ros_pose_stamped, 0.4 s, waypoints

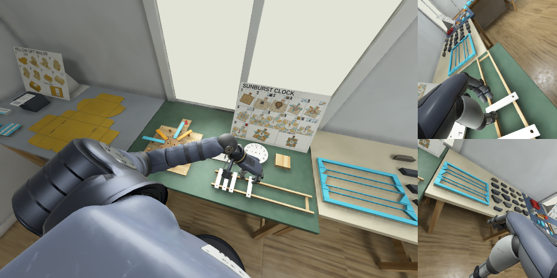R 351 -481 242, 0 0 -100, 100 0 0, 96, tips 15 -12 123, 21 106 124, 4 106 125, -13 107 122, -28 104 102. L 431 91 81, 2 -4 -100, -41 91 -5, 24, tips 15 -27 125, 24 -67 126, 6 -66 125, -10 -40 66, -21 -39 60. Base. Head 39 52. Camera 109 47 704, 48 39 -78, 63 -78 0
right_pose: {position: {x: 0.3514, y: -0.4812, z: 0.2416}, orientation: {x: 0.707, y: 0.707, z: 0.000, w: 0.000}}
right_gripper: {position: 0.0960}
right_thumb: {thumb_x: 0.0150, thumb_y: -0.0121, thumb_z: 0.1230}
right_index: {index_x: 0.0211, index_y: 0.1057, index_z: 0.1242}
right_middle: {middle_x: 0.0040, middle_y: 0.1064, middle_z: 0.1253}
right_ring: {ring_x: -0.0125, ring_y: 0.1068, ring_z: 0.1216}
right_little: {little_x: -0.0282, little_y: 0.1044, little_z: 0.1022}
left_pose: {position: {x: 0.4312, y: 0.0914, z: 0.0815}, orientation: {x: -0.209, y: 0.978, z: -0.022, w: 0.004}}
left_gripper: {position: 0.0241}
left_thumb: {thumb_x: 0.0146, thumb_y: -0.0274, thumb_z: 0.1249}
left_index: {index_x: 0.0238, index_y: -0.0668, index_z: 0.1255}
left_middle: {middle_x: 0.0060, middle_y: -0.0662, middle_z: 0.1252}
left_ring: {ring_x: -0.0100, ring_y: -0.0405, ring_z: 0.0659}
left_little: {little_x: -0.0212, little_y: -0.0389, little_z: 0.0595}
base: {forward: 0.0000, left: 0.0000, turn_left: 0.000}
head: {pan: 0.682, tilt: 0.899}

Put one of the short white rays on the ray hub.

right_pose: {position: {x: 0.3511, y: -0.4808, z: 0.2418}, orientation: {x: 0.707, y: 0.707, z: 0.000, w: 0.000}}
right_thumb: {thumb_x: 0.0149, thumb_y: -0.0120, thumb_z: 0.1231}
right_index: {index_x: 0.0211, index_y: 0.1056, index_z: 0.1242}
right_middle: {middle_x: 0.0039, middle_y: 0.1063, middle_z: 0.1253}
right_ring: {ring_x: -0.0126, ring_y: 0.1067, ring_z: 0.1216}
right_little: {little_x: -0.0282, little_y: 0.1043, little_z: 0.1022}
left_pose: {position: {x: 0.4332, y: 0.0705, z: 0.0532}, orientation: {x: -0.192, y: 0.981, z: -0.026, w: 0.006}}
left_gripper: {position: 0.0244}
left_thumb: {thumb_x: 0.0145, thumb_y: -0.0274, thumb_z: 0.1249}
left_index: {index_x: 0.0237, index_y: -0.0674, index_z: 0.1255}
left_middle: {middle_x: 0.0060, middle_y: -0.0661, middle_z: 0.1252}
left_ring: {ring_x: -0.0101, ring_y: -0.0402, ring_z: 0.0654}
left_little: {little_x: -0.0209, little_y: -0.0388, little_z: 0.0595}
base: {forward: 0.0000, left: 0.0001, turn_left: 0.000}
